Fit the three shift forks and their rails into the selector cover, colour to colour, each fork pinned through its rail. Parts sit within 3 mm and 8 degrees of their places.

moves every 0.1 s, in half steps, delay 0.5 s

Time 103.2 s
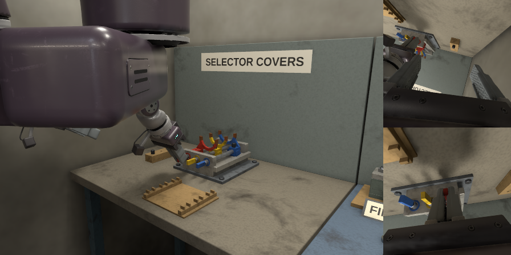C514 R494576462540580544426500567007e472462420 L427554456571553545440513579094e386455419

R503500495
R500498494
R497484490
R489466491
R470454504502488499500
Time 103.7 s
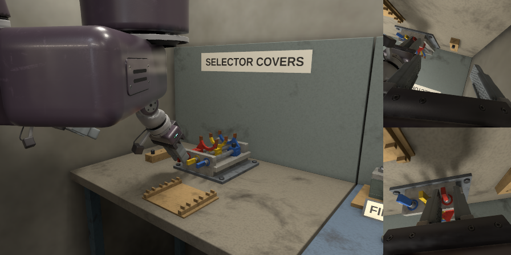C514 R494576462540580544426500567024e472462420 L427555456571553545440513579094e386455419

R449452525506474498500
R430466555508464498500
R420484578509458495512
R424500585511458495500
R433510581513462494500
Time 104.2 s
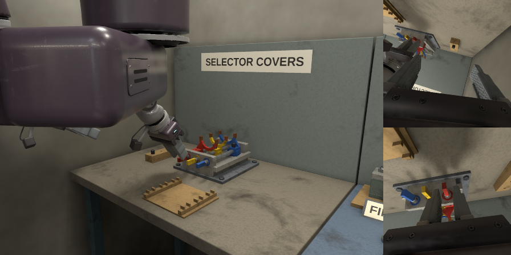C514 R492571461540580544425500567024e471459419 L427554456571553545440513579094e386455419

R449516570511468495500
R464522556510476497500
R480522539506484498500
R492520525504490499500
R499512511
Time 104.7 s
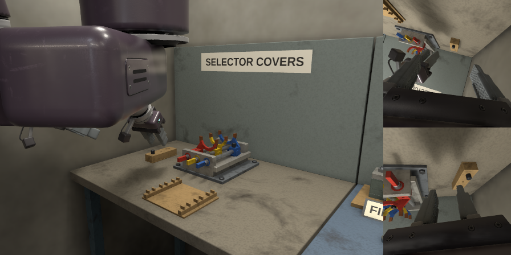C514 R474566479525575562407499538036e465457418 L427554456571553545440513579094e386455419

hold
hold
hold
hold
hold
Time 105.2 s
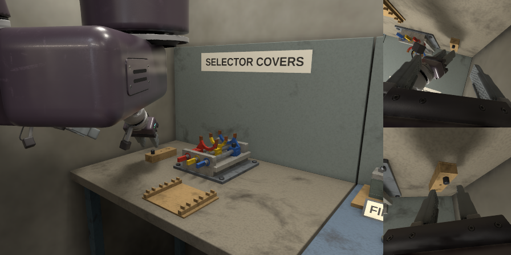C514 R467572491516571569403501522036e463468420 L427554456571553545440513579094e386455419

R506500498
hold
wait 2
R501506504
R499516513501498502500
R502520514
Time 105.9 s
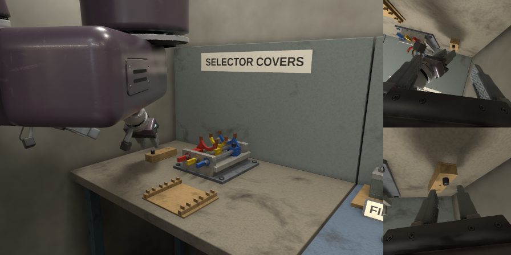C514 R467572491516570569402501522036e464469420 L427554456571553545440513579094e386455419

R503518512
R502514508
R502512506
R503508503
R502504501500500500470
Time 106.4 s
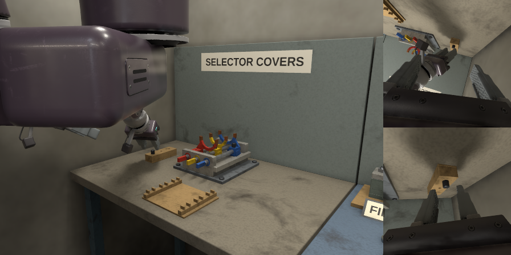C514 R467575493515570569402500521036e464472420 L427554456571553545440513579094e386455419

hold
hold
hold
hold
hold
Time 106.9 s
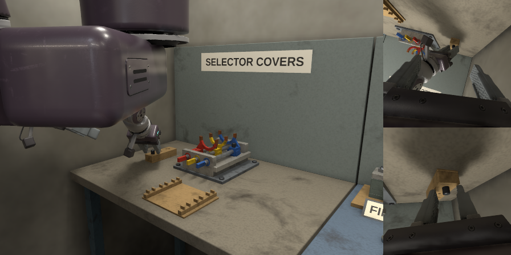C514 R468579495515571569402500521036e465478421 L427554456571553545440513579094e386455419

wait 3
R502486499
R502474499
R501466498
R503462495
R512452490500506500500
R524442481500512500500
R546434464498522501500
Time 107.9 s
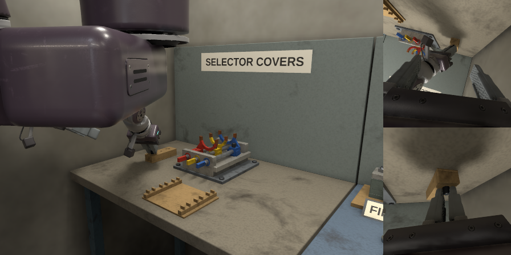C514 R468578496515571569402500521012e465477421 L427554456571553545440513579094e386455419

R567434448498530501500
R586444437498536501500
R599462431498540499500
R598484435499538498500
R590502444501534498500
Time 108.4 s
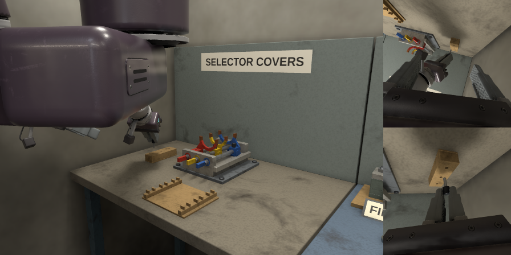C514 R470566494517571569403500525012e466465421 L427554456571553545440513579094e386455419

R573520457501528498500
R555530472501522498500
R536530488501514498500
R522524496500508500500
R510512497500504500500
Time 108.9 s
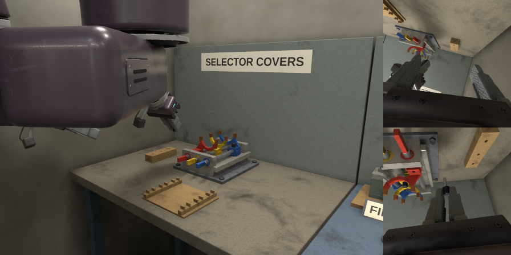C514 R491555478536572560415499553012e472449418 L427554456571553545440513579094e386455419

hold
hold
R499498498
hold
hold
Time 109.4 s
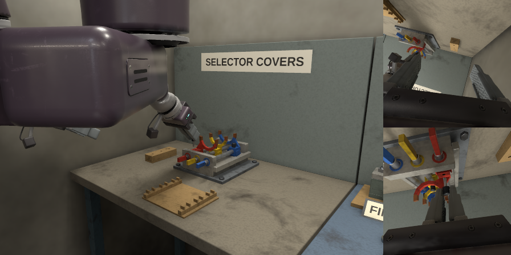C514 R504561472547570553425500566012e477455420 L427554456571553545440513579094e386455419

R502500499
R505502503
R506502507502500501500
R506502507
R503504503501500502500
R502506501
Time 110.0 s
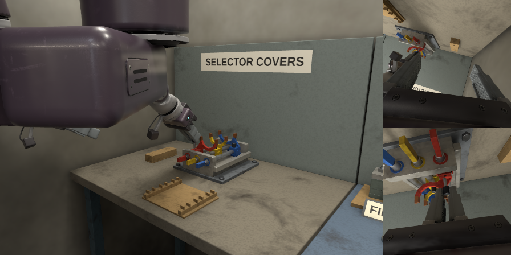C514 R505562472547571553426500567012e477455420 L427554456571553545440513579094e386455419

R502506499
R501510498
R501510498
R502510499
R502508499
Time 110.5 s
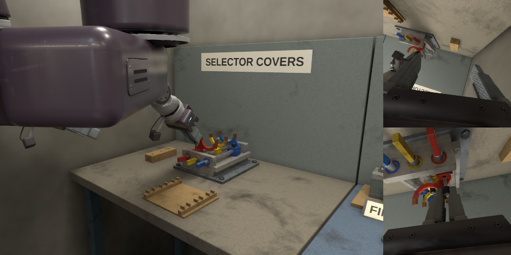C514 R506563474547571553426499567012e478457420 L427554456571553545440513579094e386455419

R502508499
R501510498
R499510498
R499508498
R502508499
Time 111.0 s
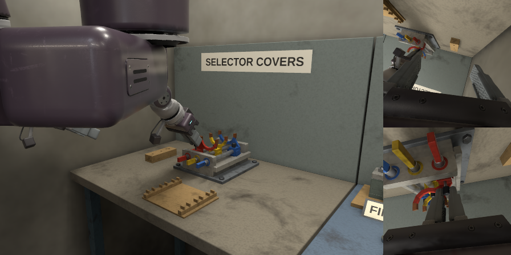C514 R506566474547571553426499567012e479460421 L427554456571553545440513579094e386455419

R502508499
hold
hold
hold
R504506499499500502514
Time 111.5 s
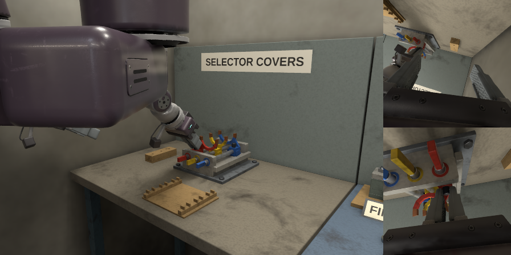C514 R506568474547571553426499567012e478462421 L427554456571553545440513579094e386455419

R504504499
R504502499500500500500
hold
R501496498
R501492496
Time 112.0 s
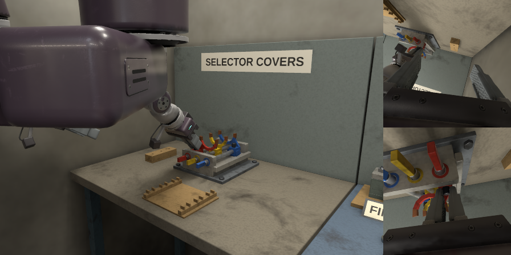C514 R506569474547570554426499567012e478463421 L427554456571553545440513579094e386456419

R496482493
R492470488
R483454478
R475440470
R469430463
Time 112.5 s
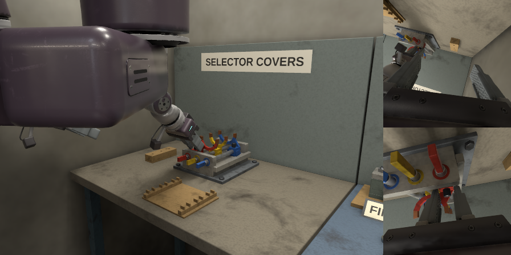C514 R506569474547570553426499567026e478463421 L427554456571553545440513579094e386455419

R468430459500502500534
R471440464
R475452472
R482464480499500498500
R489474484
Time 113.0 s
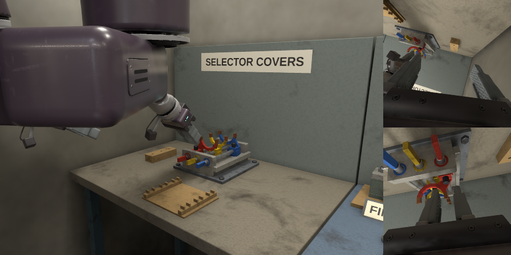C514 R503560470547570554426498567026e476453419 L427554456571553545440513579094e386455419

R495486491
hold
hold
R507508488503500503500
R516518475504500505464
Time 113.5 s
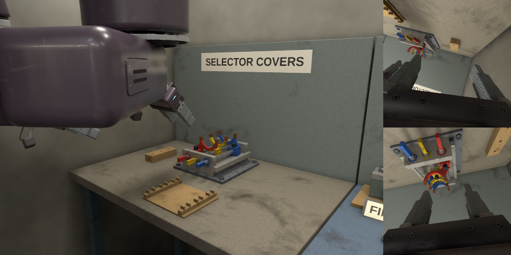C514 R495545462547570553426498567060e470438412 L427554456571553545440513579094e386455419

R525534462506500507500
R532548452508500508500
R537560446509500510500
R539564448509500510500
R532560460508500508500
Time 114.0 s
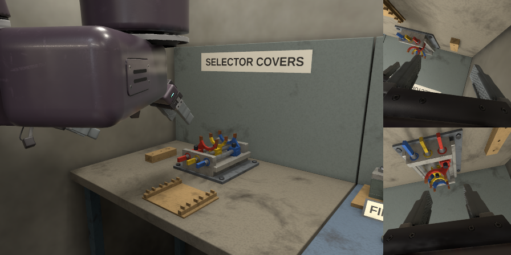C514 R495545460547570554426498567060e470437411 L427554456571553545440513579094e386455419

R525552472506500507500
R518540489504500505500
R512526499
R506512500
R501502498
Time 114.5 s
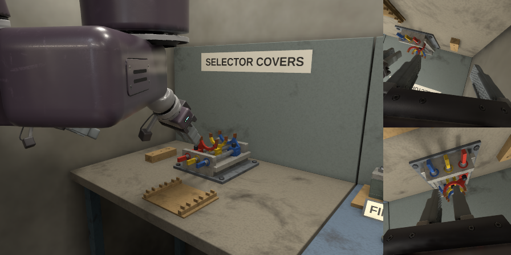C514 R503558449541570559427487567024e478449413 L427554456571553545440513579094e386455419

hold
R499498498
hold
hold
R499510504502500499500
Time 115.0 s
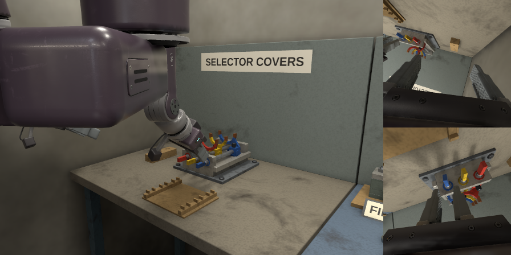C514 R507568446539569561427482566024e484459415 L427554456571553545440513579094e386455419

R501522510
R501524512
R503520512
R504516507
R504512505
R501508504
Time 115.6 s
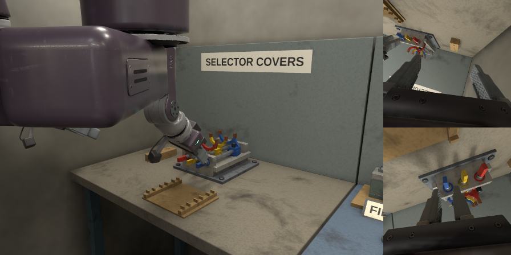C514 R507570446539569561427482566024e484461415 L427554456571553545440513579094e386455419

R501506502
hold
hold
R501498498500500500476
hold
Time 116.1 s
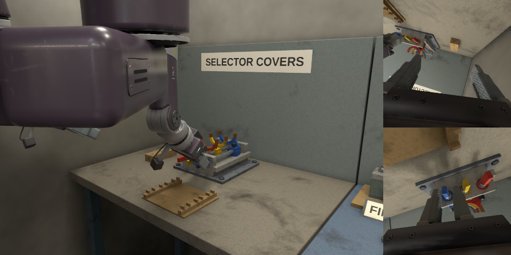C514 R508575449539569561427482566024e484466416 L427554456571553545440513579094e386455419

hold
hold
hold
hold
R500498500
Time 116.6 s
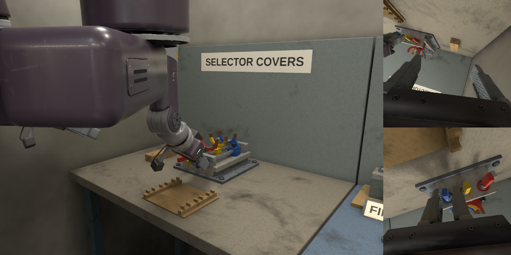C514 R508576449539569561427482566009e485467416 L427554456571553545440513579094e386455419

hold
hold
R500498500494500493500
R500498500487500485500
R499498498485500483500
R498498499487500485500
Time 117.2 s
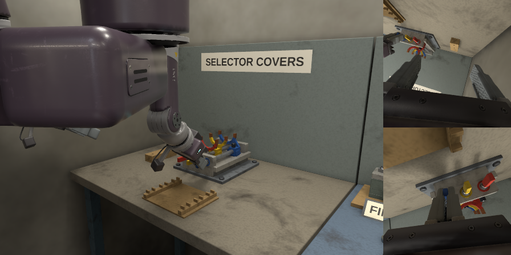C514 R508576449539569561427482566007e485467416 L427554456571553545440513579094e386455419

R498498499493500491500
hold
hold
R499498498500500500517
R501498498
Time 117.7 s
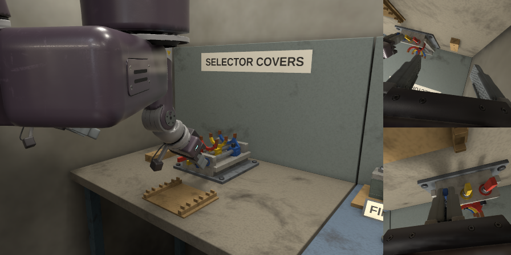C514 R509576450546570554426496568007e481466417 L427554456571553545440513579094e386455419

hold
hold
hold
R501496496
R498486492
R492472486
